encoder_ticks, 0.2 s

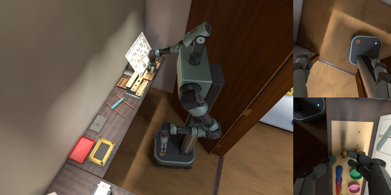R joints -19 50 87 51 -69 11, 316 -524 57, 0 0 -100, 97 -23 0, 24, tips 0 -21 145, 12 20 146, -12 20 146. L joints -43 8 126 1 -83 97, 186 281 73, 0 9 -100, 3 -100 -9, 126, tips 0 75 145, 12 -74 147, -12 -74 147. Torso joints 929. Base. Camera 292 873 1513, 3 -59 -81, -100 -7 1
1829,2619,3032,2626,1268,2170,24,0,-21,145,12,20,146,-12,20,146,1563,2141,3480,2056,1099,3151,126,0,75,145,12,-74,147,-12,-74,147,929,0,0,2048

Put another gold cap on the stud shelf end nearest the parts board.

1828,2618,3035,2625,1268,2171,24,0,-21,145,12,20,146,-12,20,146,1563,2141,3480,2057,1099,3151,126,0,75,145,12,-74,147,-12,-74,147,929,0,0,2048
